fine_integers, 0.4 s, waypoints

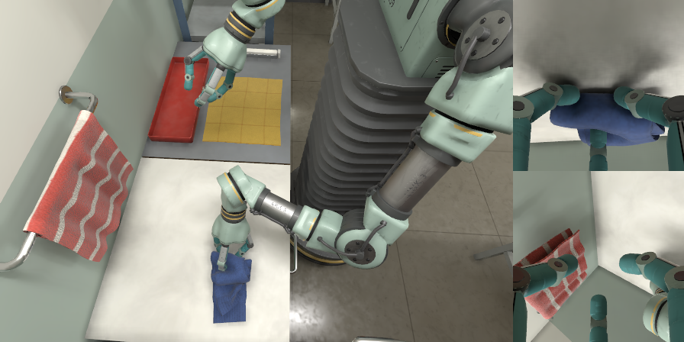R 507 79 1100, 58 34 -74, -77 54 -34, 47, tips 0 -31 147, 27 16 147, -27 16 147. L 455 378 801, 14 47 -87, -95 -18 -25, 40, tips 0 25 146, 25 -15 146, -26 -15 147. Base. Camera 371 530 1556, 1 -48 -88, -100 -1 -1
50712,7870,110005,-12296,20663,10,4668,0,-3097,14689,2736,1553,14652,-2727,1593,14702,45526,37766,80079,-20896,16332,2613,4002,0,2549,14581,2475,-1492,14583,-2557,-1498,14664,0,0,0

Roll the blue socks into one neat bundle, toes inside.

50698,7861,110018,-12292,20660,17,4633,0,-3124,14705,2750,1536,14693,-2754,1544,14710,45578,38380,79840,-20326,15801,3058,2771,0,1917,14715,2063,-1147,14712,-1872,-1087,14691,-12,-6,1
